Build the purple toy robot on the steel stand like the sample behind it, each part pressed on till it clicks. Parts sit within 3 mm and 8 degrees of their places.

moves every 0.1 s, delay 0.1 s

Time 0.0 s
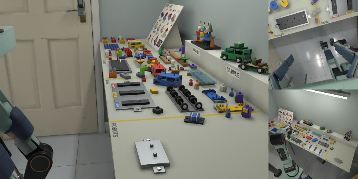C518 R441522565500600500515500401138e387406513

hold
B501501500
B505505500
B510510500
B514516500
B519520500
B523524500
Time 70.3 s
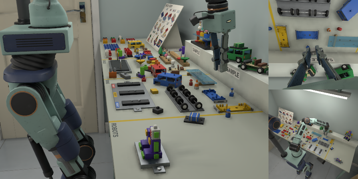C518 R567559496514599507455500589018e498450541

R465495448500480500500e498489466
R465496448500478500500
R465496447500478501500
R466497449500478501500
R466497448499478500500
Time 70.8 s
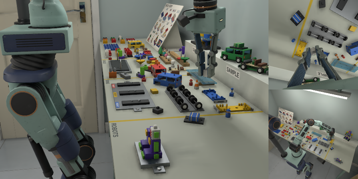C518 R549557467510599512425499566018e496444521

R465496447499478500500
R465496447500478500500
R465497447500478500500e493506461
R465497448500478500500e493509463
R466496449499479500500
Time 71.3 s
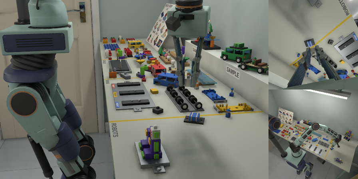C518 R530555438505599515404500529018e492444499

R466496449499479500500
R466498449500480500500
R466501449500482500500
R469511453500486500500
R475522462499490500500
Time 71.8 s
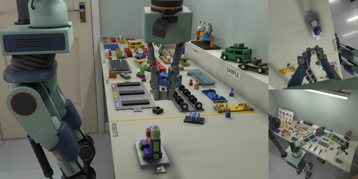C518 R512554409499599516400500492018e485451477

R486526478499495500500
R496523493
R500514499
hold
hold
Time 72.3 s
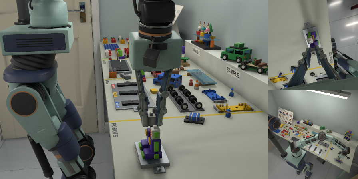C518 R506565401498599515401500486018e483460467

hold
hold
R500501500
R500502500
R500504500
R500505500
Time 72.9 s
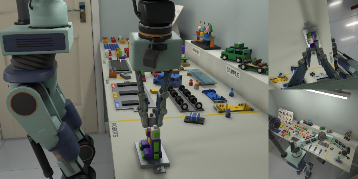C518 R506565401498599515401500486018e483460467

R500504500
hold
hold
hold
R500502500500499500500
R500505500
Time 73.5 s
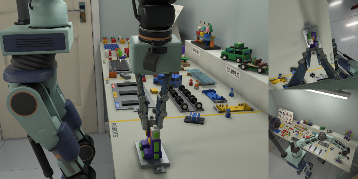C518 R506567401498599515401500486018e483461467

R500506500
R500506500
R500508500
R500509500
hold
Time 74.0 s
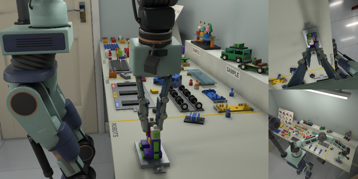C518 R506568401498599515401500485018e483462466

hold
R500504500
R500501500500500500510
R500500500
hold
hold
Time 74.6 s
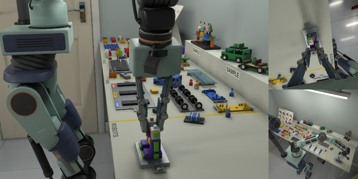C518 R506568401498599516401500485027e483462466

R500497500
R500485500
R500470503500500500507e500484509
R499460514
R498461527
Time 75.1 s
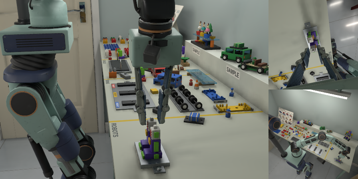C518 R506561402498599515401501485029e483458468

R497473544499499500500
R496490557499497500500
R496500564499496501500
R496503563499496501500e498470547
R496504563499496500500e494474545
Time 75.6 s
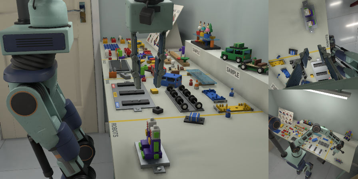C518 R504550427499599513402501482036e482436490

R496504564499496500500e489475542
R496503563499496501500
R496503564499496501500
R496504564499496500500
R495504564499495500500
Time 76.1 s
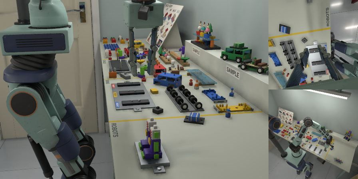C518 R502552461498600509403500474036e475422513

R495504564498495500500
R495503563498496500500
R495503564499496500500
R495504563499496499500
R494504563499496499500e480493527
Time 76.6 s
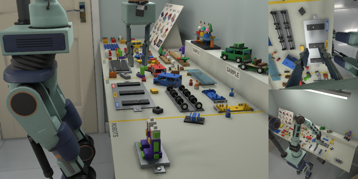C518 R498554497498600505406500466036e463414530

R493503562499496500500
R492503563499495500500
R490504563499495499500
R487503562500497499500
R484505560500497500500
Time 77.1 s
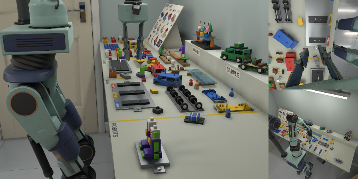C518 R494556531499600501409499459036e451411545

R483516550
R484528537501499500500
R490529519501499500500
R496524506
R500514500
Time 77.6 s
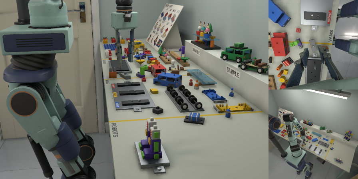C518 R485566554499600499410499455036e451415558

hold
R500500500
hold
R500501500
R501508500
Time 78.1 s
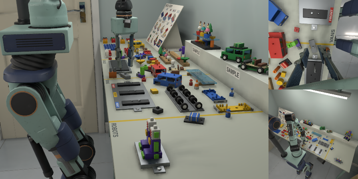C518 R485570554499600500410500455036e456417557

R502515500500501500500
R502520499
R501521499
R500517500
R500511500
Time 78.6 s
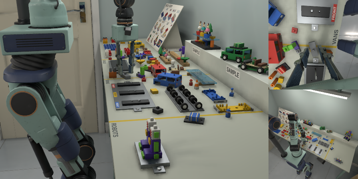C518 R486578554499600500410499456036e466423556

R500505500
hold
R500500500
R500500500500500500479
R500500500
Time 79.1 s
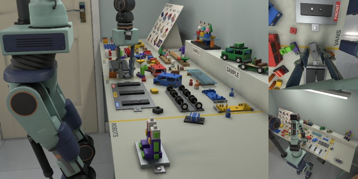C518 R486581554499600500410500456036e470425554

hold
hold
hold
hold
hold
